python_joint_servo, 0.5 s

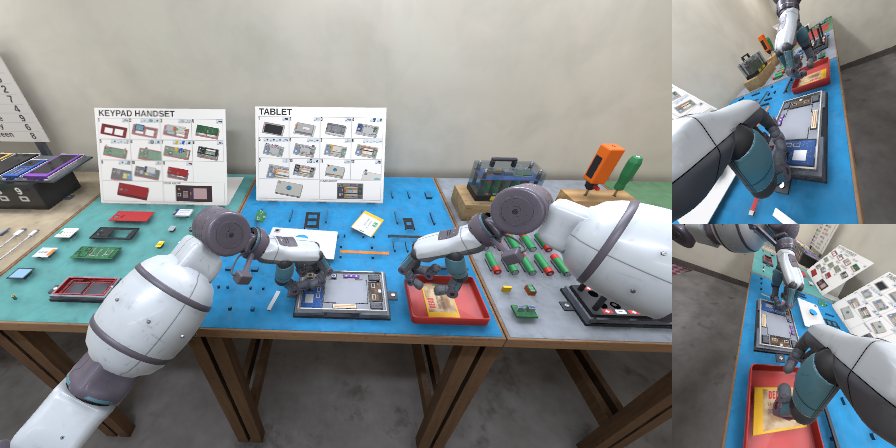R joints 92 56 -68 105 92 -60 -22, 685 -179 43, -10 2 -100, 43 90 -3, 10, tips 24 36 134, 26 78 136, 8 54 93. L joints 59 30 -26 107 63 -76 -22, 707 81 15, 4 -16 -99, -50 85 -15, 0, tips 24 -50 128, 30 -66 134, 9 -56 79. Torso joints 393. Base. Camera 234 3 555, 80 3 -60, 4 -100 0
right.servo_j([1.603, 0.977, -1.193, 1.834, 1.605, -1.044, -0.377])
right.gripper.move(0.010)
right.move_thumb(0.024, 0.036, 0.134)
right.move_index(0.026, 0.078, 0.136)
right.move_middle(0.008, 0.054, 0.093)
left.servo_j([1.038, 0.519, -0.452, 1.862, 1.097, -1.319, -0.378])
left.gripper.move(0.000)
left.move_thumb(0.024, -0.050, 0.128)
left.move_index(0.030, -0.066, 0.134)
left.move_middle(0.009, -0.056, 0.079)
torso.move(0.393)
base.move(0.000, 0.000, 0.000)

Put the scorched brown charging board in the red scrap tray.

right.servo_j([1.606, 0.964, -1.234, 1.962, 1.212, -0.982, 0.223])
right.gripper.move(0.006)
right.move_thumb(0.024, 0.038, 0.133)
right.move_index(0.026, 0.075, 0.135)
right.move_middle(0.008, 0.054, 0.094)
left.servo_j([1.023, 0.514, -0.453, 1.848, 1.097, -1.299, -0.395])
left.move_thumb(0.024, -0.050, 0.130)
left.move_index(0.030, -0.064, 0.134)
left.move_middle(0.009, -0.055, 0.079)
